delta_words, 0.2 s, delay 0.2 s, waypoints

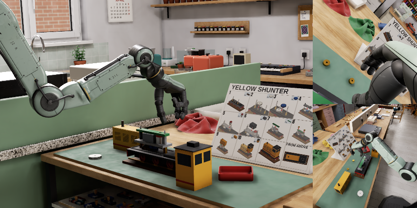R 43 349 1794, 10 99 -5, 72 -3 69, 60, tips 20 16 148, 31 95 150, 8 96 150, -13 49 79. Camera 532, -1 17 99, 100 4 0

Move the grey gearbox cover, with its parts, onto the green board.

R left 68 down 14 near 23 tipnear 2 open 1t500500500m500500500r500500499
